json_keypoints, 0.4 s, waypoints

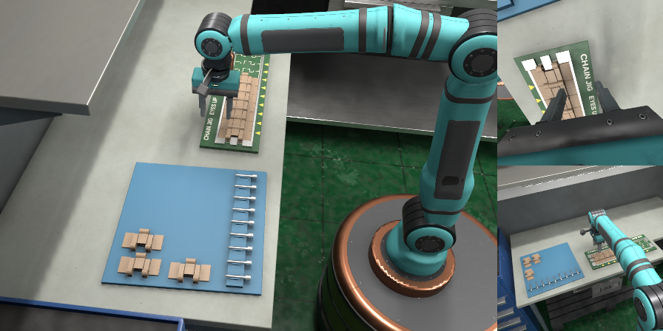R 673 -146 60, 0 0 -100, 99 -14 0, 54. Camera 684 813 896, -7 -68 -73, -100 6 5
{"arm": {"points": [673.2, -146.2, 179.7, 636.7, -141.2, 59.7, 710.0, -151.5, 59.8]}}

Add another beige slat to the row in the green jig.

{"arm": {"points": [741.1, 9.0, 179.5, 704.7, 13.7, 59.4, 778.2, 4.1, 59.6]}}
